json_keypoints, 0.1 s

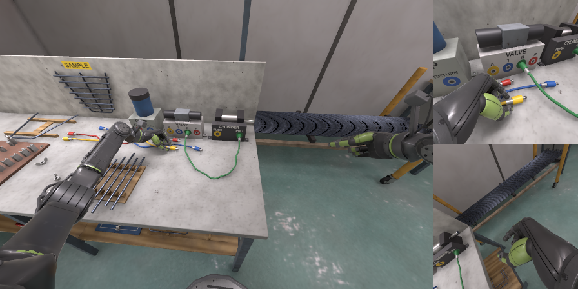R 516 -333 206, 39 70 -60, 66 -67 -34, 14, tips 15 26 124, 15 67 126, 7 43 74, -10 40 66, -21 39 59. L 635 301 14, -7 -58 -81, -100 6 4, 5, tips 15 -31 124, 16 -60 125, 6 -43 74, -10 -40 66, -21 -39 59. Base. Camera 104 8 553, 72 7 -68, 10 -99 0
{"right": {"points": [468.6, -416.6, 278.3, 504.8, -321.7, 212.2, 527.1, -344.3, 200.7], "thumb": [14.8, 26.4, 124.2], "index": [15.3, 67.4, 125.8], "middle": [6.7, 43.0, 74.2], "ring": [-9.6, 39.9, 66.2], "little": [-21.4, 39.4, 59.2]}, "left": {"points": [643.0, 371.0, 111.3, 622.5, 301.8, 14.6, 647.8, 300.3, 13.7], "thumb": [15.0, -31.4, 124.3], "index": [15.9, -60.1, 125.3], "middle": [6.3, -43.3, 73.8], "ring": [-9.9, -40.3, 65.8], "little": [-21.3, -38.9, 59.4]}, "base": [0.0, 0.0, 0.000]}

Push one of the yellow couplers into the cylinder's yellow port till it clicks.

{"right": {"points": [469.1, -416.5, 278.3, 505.2, -321.7, 212.0, 527.5, -344.2, 200.5], "thumb": [14.6, 25.9, 124.2], "index": [15.2, 67.1, 125.7], "middle": [6.6, 43.1, 74.4], "ring": [-9.6, 39.9, 66.3], "little": [-20.8, 39.4, 58.7]}, "left": {"points": [643.1, 368.3, 107.2, 623.9, 299.4, 10.3, 644.2, 298.1, 9.4], "thumb": [15.0, -35.4, 124.3], "index": [15.9, -56.0, 125.3], "middle": [6.2, -43.3, 74.0], "ring": [-9.7, -40.4, 65.7], "little": [-21.1, -38.9, 59.5]}, "base": [0.0, 0.1, 0.000]}
